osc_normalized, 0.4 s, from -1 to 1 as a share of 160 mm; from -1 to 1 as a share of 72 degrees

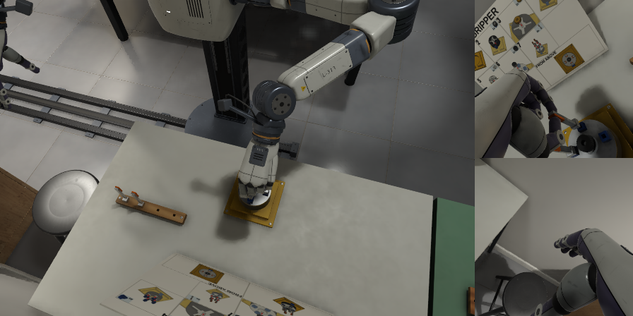R 541 -253 290, 0 0 -100, 100 0 0, 96, tips 15 -12 123, 21 106 124, 4 106 125, -13 107 122, -28 104 102. L 569 339 148, 8 0 -100, -100 0 -8, 0, tips 17 -35 106, 19 -54 108, 7 -43 65, -10 -41 58, -21 -39 53. Camera 850 448 834, -44 -21 -87, -32 94 -7

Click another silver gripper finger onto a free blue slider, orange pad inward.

[0.000, 0.000, 0.000, 0.000, 0.000, 0.000, -1.00, 0.000, 0.000, 0.000, 0.000, 0.000, 0.000, 0.000, 0.000, 0.000, 0.000, 0.000, 0.000, 0.000, 0.000, 0.000, 0.001, -0.002, -0.025, 0.000, 0.000, -0.007, 1.00, 0.000, 0.000, 0.000, 0.000, 0.000, 0.000, 0.000, 0.000, 0.000, 0.000, 0.000, 0.000, 0.000, 0.000, 0.000]
